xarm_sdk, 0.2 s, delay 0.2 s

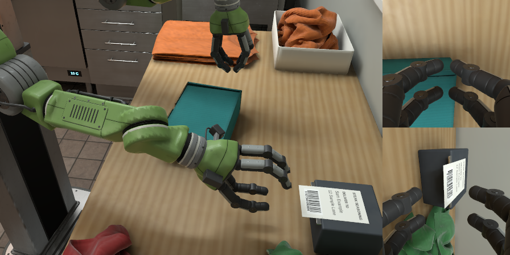R 719 -245 106, 89 14 -44, 43 7 90, 52, tips 19 -34 146, 18 34 147, -18 34 146, -18 -34 147. L 569 127 136, 16 0 -99, 99 -1 16, 7, tips 18 12 146, 18 -11 146, -18 -11 146, -18 11 146. Base. Camera 709 -727 613, -22 75 -63, 96 28 0
right.set_servo_cartesian([718.6, -244.6, 105.6, 115.8, 0.0, 99.0])
right.set_gripper_position(351)
right.move_thumb(18.6, -34.5, 146.1)
right.move_index(18.4, 33.7, 146.8)
right.move_middle(-18.4, 33.8, 146.4)
right.move_ring(-18.4, -34.2, 146.7)
left.set_servo_cartesian([569.0, 126.6, 136.4, 170.8, -0.1, 89.2])
left.set_gripper_position(44)
left.move_thumb(18.4, 11.5, 146.1)
left.move_index(18.4, -11.1, 146.4)
left.move_middle(-18.4, -11.1, 146.4)
left.move_ring(-18.4, 11.0, 146.4)
base.move(0.0, 0.0, 0.0)

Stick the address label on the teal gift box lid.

right.set_servo_cartesian([729.4, -241.1, 100.4, 115.9, 0.0, 99.1])
right.set_gripper_position(301)
right.move_thumb(18.6, -29.4, 147.1)
right.move_index(18.4, 27.7, 146.8)
right.move_middle(-18.4, 28.8, 146.4)
right.move_ring(-18.4, -28.2, 146.7)
left.set_servo_cartesian([568.6, 126.6, 136.7, 170.8, -0.1, 89.3])
left.set_gripper_position(46)
left.move_thumb(18.4, 11.7, 146.2)
left.move_index(18.4, -11.4, 146.5)
left.move_middle(-18.4, -11.4, 146.5)
left.move_ring(-18.4, 11.3, 146.5)
base.move(0.1, 0.1, 0.0)
